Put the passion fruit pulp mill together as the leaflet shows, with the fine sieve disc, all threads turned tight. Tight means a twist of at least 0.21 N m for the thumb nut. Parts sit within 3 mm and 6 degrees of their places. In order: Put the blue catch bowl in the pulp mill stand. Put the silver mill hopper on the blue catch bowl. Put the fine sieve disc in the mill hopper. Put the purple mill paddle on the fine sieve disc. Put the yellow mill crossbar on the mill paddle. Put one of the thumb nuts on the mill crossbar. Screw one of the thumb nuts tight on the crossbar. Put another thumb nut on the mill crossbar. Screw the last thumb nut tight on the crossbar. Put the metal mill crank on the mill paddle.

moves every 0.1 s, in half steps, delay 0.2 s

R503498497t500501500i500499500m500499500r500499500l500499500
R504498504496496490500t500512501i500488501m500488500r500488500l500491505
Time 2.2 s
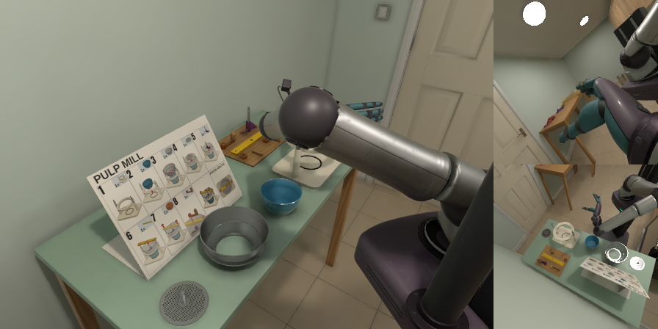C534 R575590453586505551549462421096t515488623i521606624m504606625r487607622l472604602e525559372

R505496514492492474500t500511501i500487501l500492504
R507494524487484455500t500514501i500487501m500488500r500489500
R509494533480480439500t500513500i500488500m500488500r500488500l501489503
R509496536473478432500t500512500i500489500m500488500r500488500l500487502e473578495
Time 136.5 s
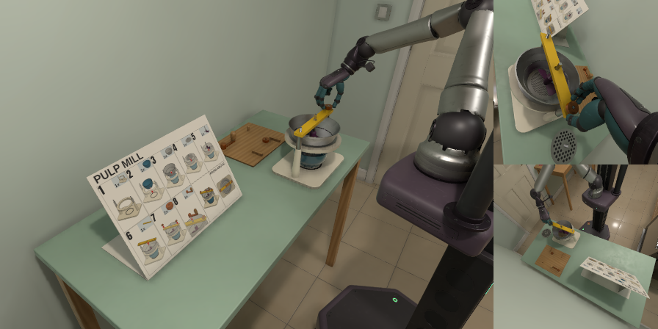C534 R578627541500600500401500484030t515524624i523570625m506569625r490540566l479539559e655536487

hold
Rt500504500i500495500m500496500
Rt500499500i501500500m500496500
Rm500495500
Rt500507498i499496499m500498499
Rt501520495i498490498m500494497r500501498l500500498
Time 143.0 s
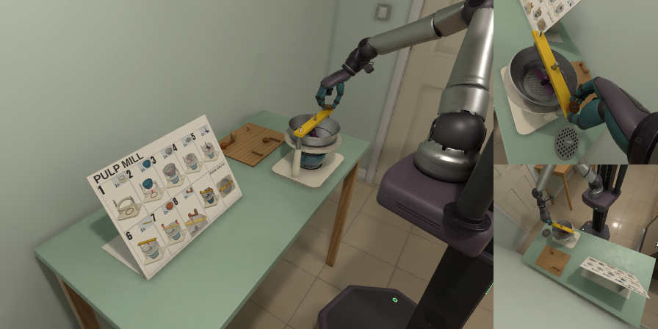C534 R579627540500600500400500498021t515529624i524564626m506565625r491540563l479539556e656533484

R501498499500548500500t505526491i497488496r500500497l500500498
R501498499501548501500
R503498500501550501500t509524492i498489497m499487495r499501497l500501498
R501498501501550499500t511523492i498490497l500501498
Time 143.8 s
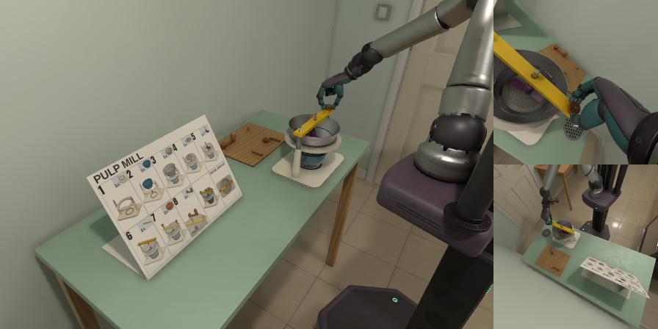C534 R578627540500600500413500550019t508530624i525562625m507566626r490541557l479540552e646522472

R504498504t515521493r500501499
hold
Rt513522492i497488496r500501499
Rt511524492i497486496m499490496
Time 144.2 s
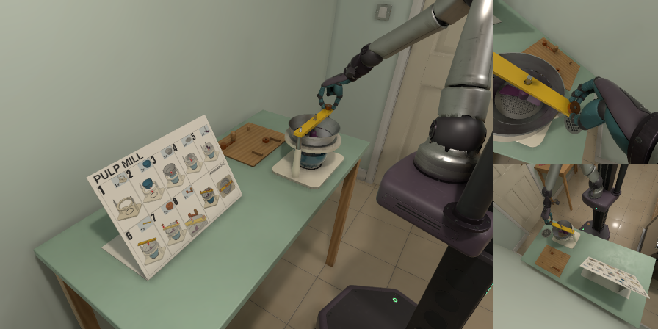C534 R579627540500600500419500559020t511530624i525564625m507565625r490542556l478541551e643520471

Rt511525491
R499498496500504500500i496486495
R499498496500516500500
R499498496500530500500
R500498497501528499500
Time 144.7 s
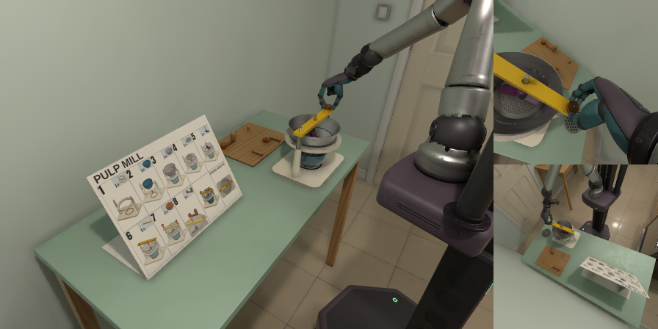C534 R579627541500600499419500559019t513530624i525565626m506564625r490543556l478542551e643520471

Rt514525491
hold
R501498496501504501500
hold
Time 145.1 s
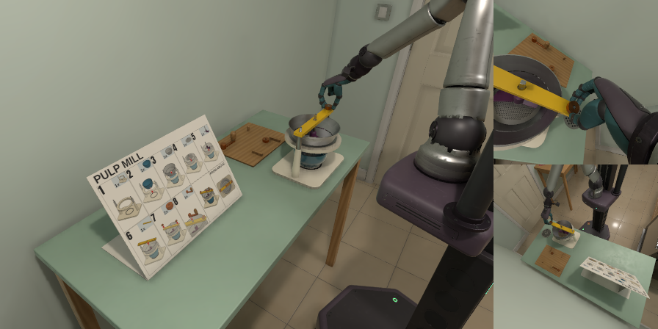C534 R579627540500600500428500569019t510530624i524564625m506564625r490543556l478542551e638518468

Rt516525491i498487496
R500498497
Rt509513497i499493498m500495498
Rt499500500i499500500m500499500
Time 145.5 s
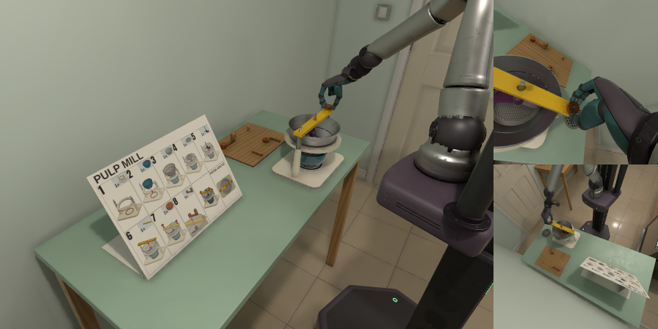C534 R579627540500600500428500570020t511530624i524564625m506564625r490543556l478542551e638518468

Rt500498500i499502500m500502500
Rt501496500i499504500m500504500
Rt503491500i500509500m500509500r500499502l500499501
Rt505491500i500509500m500509500r500498506l501497503
Rt504494500i500504500m500504500r500499504l501498505
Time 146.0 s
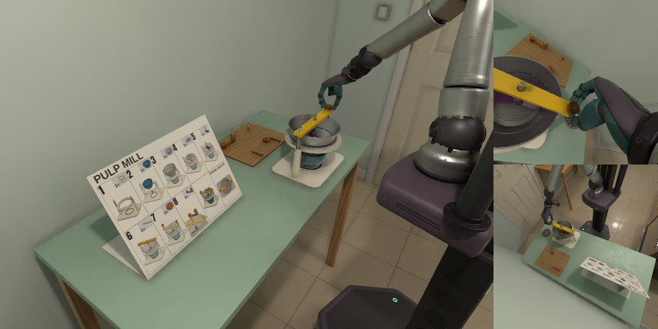C534 R578627540500600500429500570030t510525624i523569625m506569625r490542556l478541551e638517467

Rt503499500r500499503
Rr500499505l500500502
Rl500500502
Rr500500504
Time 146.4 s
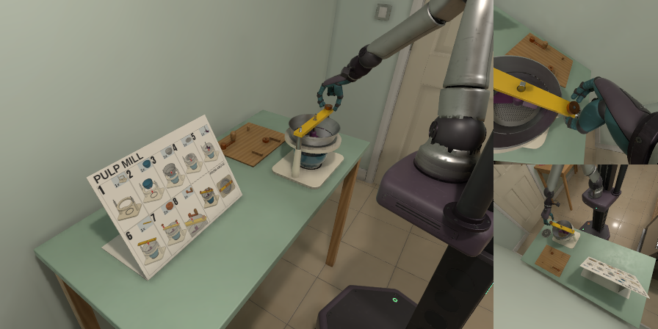C534 R578627540500600500429500570039t514519624i523573625m506574625r490541561l479539555e638517467

Rl500500502
hold
Rl500500502
R501494499t500501500i500499500
R501472499
R500448503501498501500
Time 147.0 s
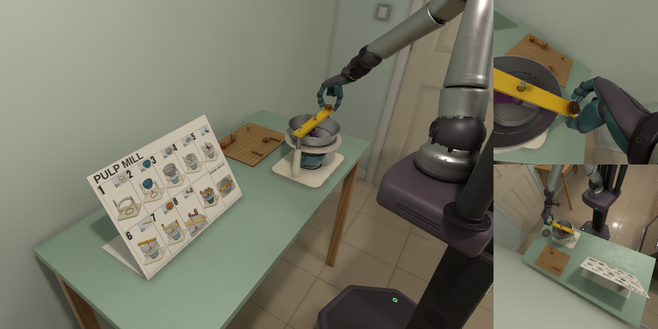C534 R578627540500600500429500570038t515520624i523573625m506573625r490540566l478539559e637517467

R487440527513496513500
R474450553524490527500i500501500
R460472577533488540500
R456490587537486544500
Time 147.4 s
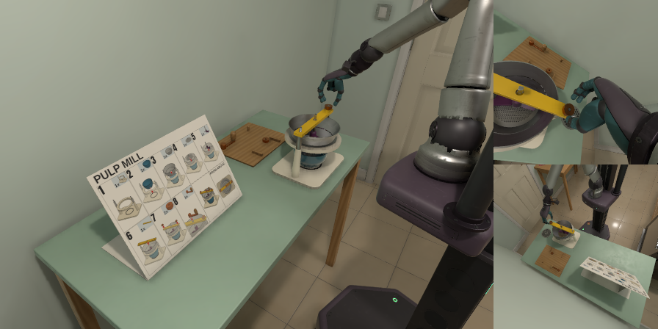C534 R578621541498600502428498570037t515520624i523572625m506573625r490540566l478539559e638516464

R443496588536486543500
R424498585531486534500
R400500575521484524500
R380510557511482512500
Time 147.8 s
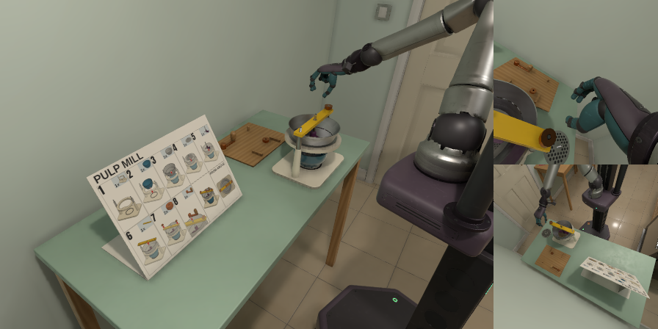C534 R569618555475595520427468560038t515520624i523573625m506573625r490540566l478539559e659531480

R372530535500480500500
R375554512492480483500
R386576491485482470500
R399592476482482462500
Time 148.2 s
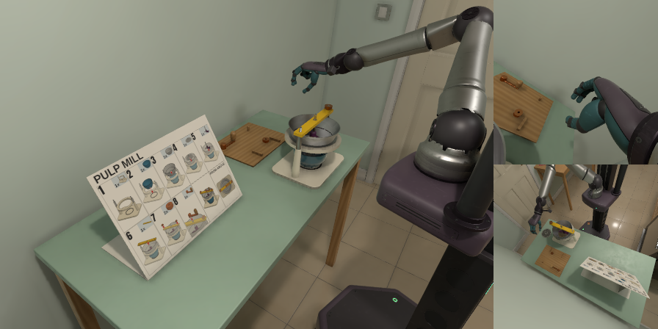C534 R551619567464590524425456550038t515520624i523573625m506573625r490540566l478539559e656546496

R410600467481484460500
R417606463481484460500
R426608466481484463500
R440610472486484469500
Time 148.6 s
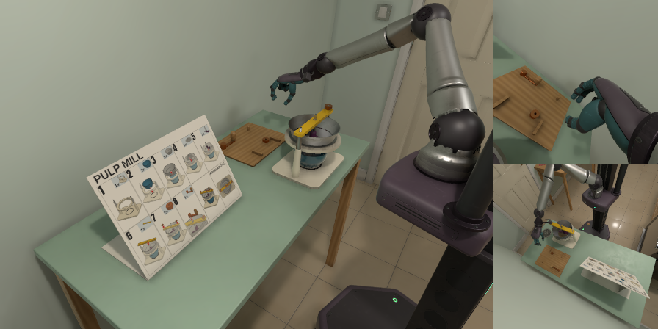C534 R531636564482598509412480544038t515520624i523573625m506573625r490540566l478539559e620546500

R459602481490488479500
R480586488495492489500
R494560494499494496500
R501538499
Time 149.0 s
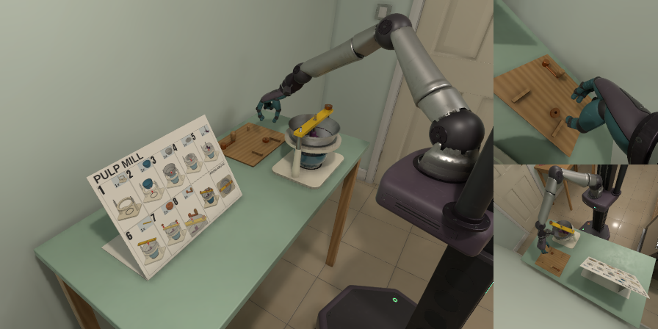C534 R523653559498600501407498537038t515520624i523573625m506573625r490540566l478539559e605553501

R503518500
hold
hold
hold
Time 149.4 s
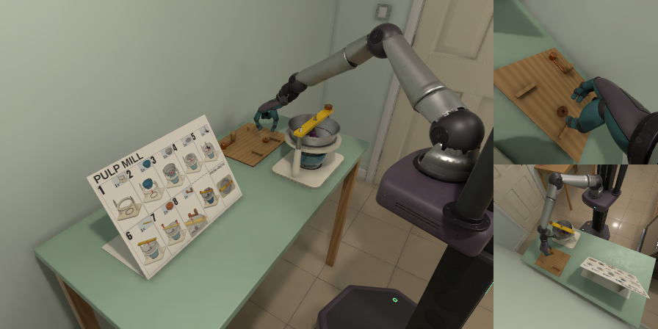C534 R522661559500600500406500535038t515520624i523573625m506573625r490540566l478539559e603559504

R501520499
R501540499
R503556497
R501552499
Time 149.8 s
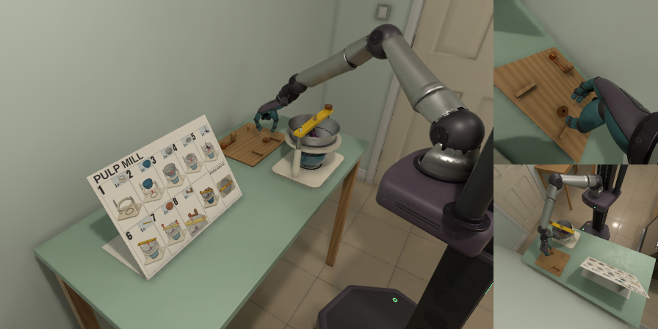C534 R522664559500600500406500535038t515520624i523573625m506573625r490540566l478539559e603561504

R501542499
R501532499
R501522499
R501512499
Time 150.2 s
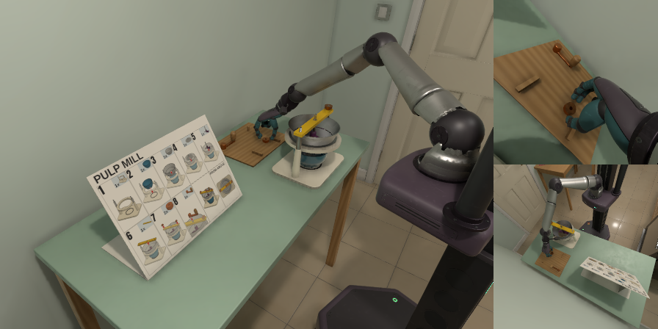C534 R522673559500600500406500535038t515520624i523573625m506573625r490540566l478539559e602567506

R501506499
hold
hold
hold
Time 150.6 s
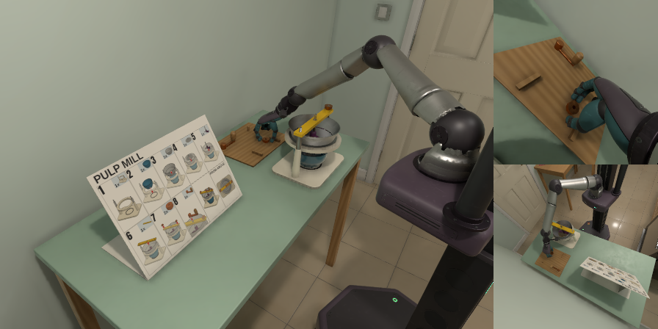C534 R522674559500600500406500535038t515520624i523573625m506573625r490540566l478539559e602568507

Rt500505500i500495500m500495500
hold
Ri500495500m500495500
Rt500504500i500495500m500495500
Rt500504500i500495500m500495500
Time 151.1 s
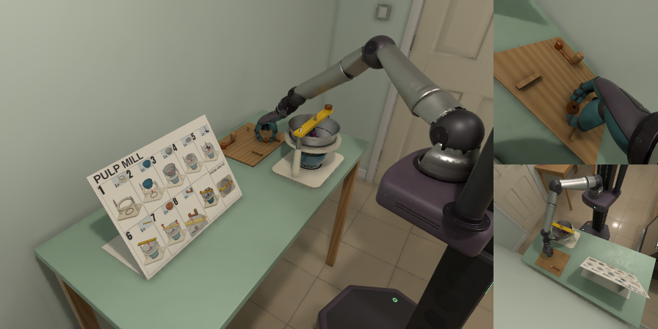C534 R522675559500600500406500535028t515525624i523568625m506568625r490540566l478539559e602568507

Rt500504500i500495500m500495500
Rt500501500i500499500m500499500
Rt501511497i499495498m500496498r500500499l501500499
Rt502521494i499491497m499492496r500500497l501500497
Rt503526491i498487496m499489495
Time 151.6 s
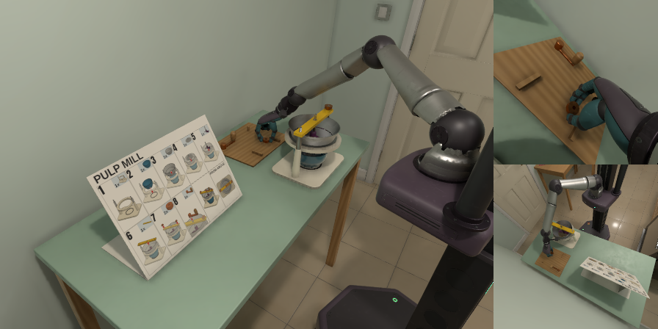C534 R522674559500600500406500535024t515526625i524565626m506565626r490540566l478539559e602568507

R501496499r500500497
R501484499t502525492i498486496m500488496r500500497l501501498
R501470499t502524492m500488495l501501498
R501452499r500500497l500501498
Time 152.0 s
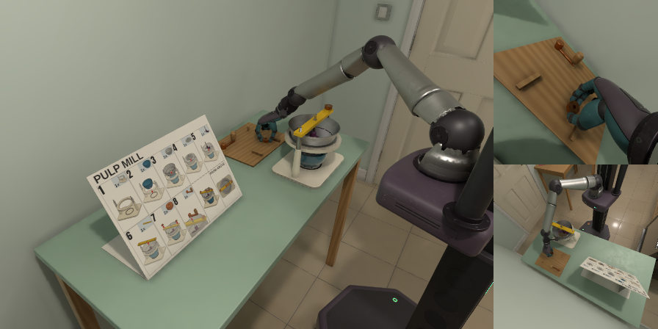C534 R522674559500600500406500535021t515529624i524565626m506564625r490540562l479539556e602568507

R501440499
R501438499r500501497l500500498
R501446499
R501464499l500501498
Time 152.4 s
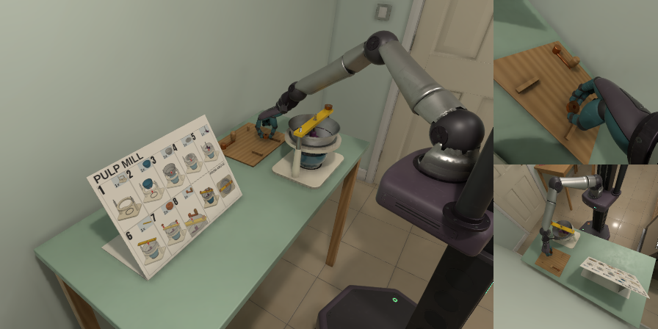C534 R522667559500600500406500535020t515529624i525565626m506564625r491540559l479540554e603562505

R501478499r499501498
R501490499
hold
Ri497486495r500502499l500501499
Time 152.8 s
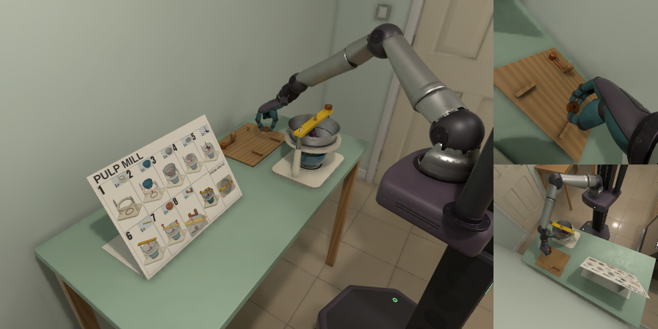C534 R522661559500600500406500535020t515529624i525565626m506564625r490541557l479541552e603559504

hold
hold
R509468483500490500500e509480494
R515440466499480501500e526458486
R521404447499470501500e544438480
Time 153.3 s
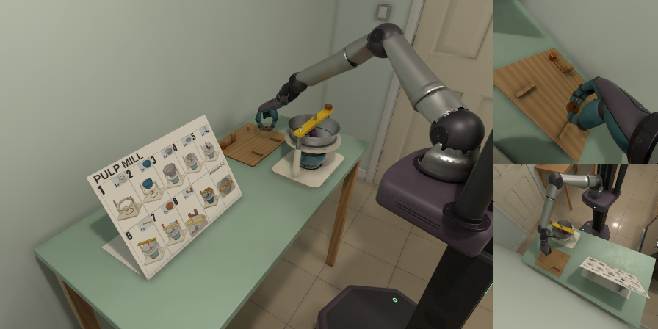C534 R522661559500600500406500535020t514529624i524564625m506564625r490543555l478542551e603559503

R525392437499464501500e553432474
R527384430499460499500e554432470
R530384424499458499500e553434466
R534398411497456500500e554438464
